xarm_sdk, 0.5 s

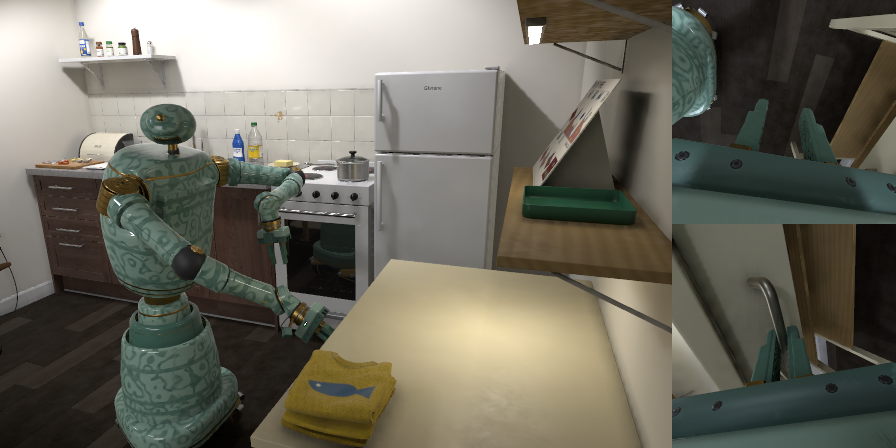R 735 -125 682, 86 1 -51, -51 0 -86, 10. L 400 165 791, 17 0 -98, 98 -1 17, 36. Base. Camera 1191 -1298 1392, -35 90 -27, 93 36 -2
right.set_servo_cartesian([734.9, -124.7, 682.3, -120.5, 0.2, -89.4])
right.set_gripper_position(74)
left.set_servo_cartesian([399.9, 164.6, 791.3, 170.0, -0.1, 89.5])
left.set_gripper_position(280)
base.move(0.0, 0.0, 0.0)

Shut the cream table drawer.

right.set_servo_cartesian([750.8, -123.2, 681.6, -120.5, 0.2, -89.8])
right.set_gripper_position(3)
left.set_servo_cartesian([400.1, 164.9, 791.0, 170.0, 0.0, 89.5])
base.move(-0.1, 0.0, 0.0)
